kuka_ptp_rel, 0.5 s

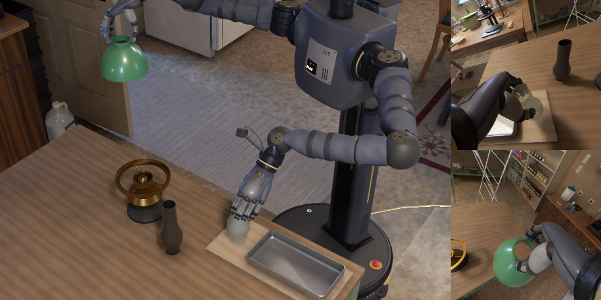R joints 99 54 -62 87 -115 94 -117, 618 -388 421, 16 26 -95, 85 -52 1, 52, tips 15 12 124, 21 79 125, 5 80 125, -12 73 122, -28 75 109. L joints 82 52 -95 113 40 -70 112, 581 167 138, 18 -28 -94, -84 -55 0, 35, tips 15 -19 125, 21 -69 126, 4 -70 126, -12 -70 122, -28 -74 109. Torso joints 686. Camera 1307 1133 1288, -45 -64 -62, -82 58 0

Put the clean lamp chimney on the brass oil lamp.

R: GRIP(37.3)
L: PTP_REL {A1 0.09, A2 0.03, A3 0.06, A4 0.00, A5 0.13, A6 -0.05, A7 -0.10}
L: GRIP(17.4)
L: SET_thumb({thumb_x 1.9, thumb_y -21.8, thumb_z -5.2})
L: SET_index({index_x -0.5, index_y 14.1, index_z -2.4})
L: SET_middle({middle_x -0.1, middle_y 3.3, middle_z -2.0})
L: SET_ring({ring_x 0.0, ring_y 4.6, ring_z 0.0})
L: SET_little({little_x -0.1, little_y 7.6, little_z 0.0})
